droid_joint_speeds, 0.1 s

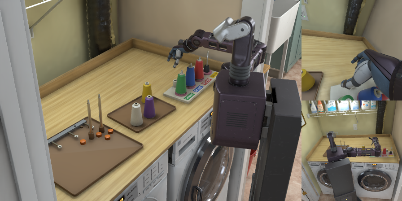R joints 101 114 -99 99 72 -49 57, 347 -589 167, 38 21 -90, 53 -84 2, 39, tips 13 3 105, 12 74 106, 5 36 62, -8 34 55, -18 33 50. Torso joints 829. Base. Camera 107 1213 1054, 16 -84 -52, -98 -19 0

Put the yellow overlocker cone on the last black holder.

[0.18, -0.32, -0.41, 0.17, -0.08, 0.20, 0.09, 0.51, 0.000, 0.000, 0.000, 0.000, 0.000, 0.000, 0.000, 0.000, 0.000, 0.000, 0.000, 0.000, 0.000, 0.000, 0.000, 0.012, 0.000, 0.000, 0.00]
